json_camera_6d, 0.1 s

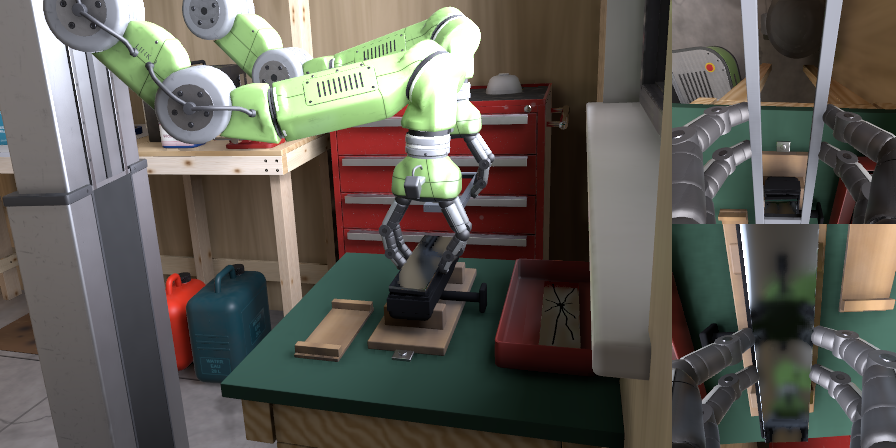R 126 48 953, 2 96 30, -94 -8 32, 43, tips 18 -29 146, 18 29 146, -18 29 146, -18 -29 146. L 205 -64 1165, 7 96 28, 94 3 -33, 53, tips 18 36 146, 18 -33 146, -18 -33 146, -18 36 146. Base. Camera 405, -7 -96 -29
{"right": {"position": [0.126, 0.048, 0.953], "rotation": [-0.328, 0.284, -0.901, -0.944, -0.083, 0.318], "gripper": 0.043, "thumb": [0.018, -0.029, 0.146], "index": [0.018, 0.029, 0.146], "middle": [-0.018, 0.029, 0.146], "ring": [-0.018, -0.029, 0.146]}, "left": {"position": [0.205, -0.064, 1.165], "rotation": [0.325, -0.291, 0.900, 0.943, 0.025, -0.333], "gripper": 0.053, "thumb": [0.018, 0.036, 0.146], "index": [0.018, -0.033, 0.146], "middle": [-0.018, -0.033, 0.146], "ring": [-0.018, 0.036, 0.146]}, "base": [0.000, 0.000, 0.000]}

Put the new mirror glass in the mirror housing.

{"right": {"position": [0.126, 0.050, 0.954], "rotation": [-0.329, 0.284, -0.901, -0.944, -0.083, 0.319], "gripper": 0.028, "thumb": [0.018, -0.018, 0.143], "index": [0.018, 0.011, 0.141], "middle": [-0.018, 0.011, 0.141], "ring": [-0.018, -0.011, 0.141]}, "left": {"position": [0.205, -0.064, 1.165], "rotation": [0.325, -0.292, 0.899, 0.943, 0.026, -0.332], "gripper": 0.038, "thumb": [0.018, -0.005, 0.129], "index": [0.018, 0.022, 0.115], "middle": [-0.018, 0.022, 0.116], "ring": [-0.018, -0.021, 0.116]}, "base": [0.000, 0.000, 0.000]}
